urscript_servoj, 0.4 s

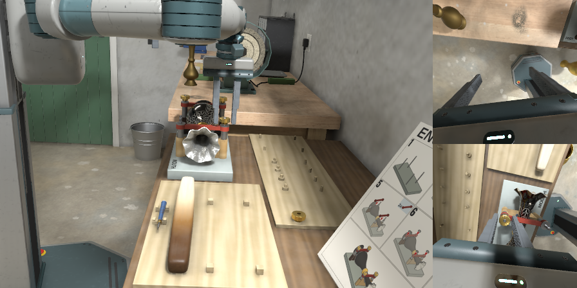R joints 95 57 -96 123 -89 87 168, 500 -284 941, 0 0 -100, -98 20 0, 37. L joints 106 69 -80 138 113 -102 71, 380 331 1078, 0 0 -100, 0 -100 0, 128. Torso joints 684. Base. Camera 180 -1302 1237, 27 91 -33, 96 -26 5
servoj([1.6578, 0.9886, -1.6743, 2.1528, -1.5528, 1.5192, 2.9333]) # right
rq_move(182) # right
servoj([1.8477, 1.2118, -1.3932, 2.4006, 1.9643, -1.7863, 1.2410]) # left
rq_move(0) # left
set_torso([0.684])
set_base([0.000, 0.000, 0.0000])

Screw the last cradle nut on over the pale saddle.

servoj([1.7226, 1.0117, -1.6272, 2.1323, -1.4695, 1.5889, 2.8500]) # right
set_base([0.000, 0.000, -0.0001])
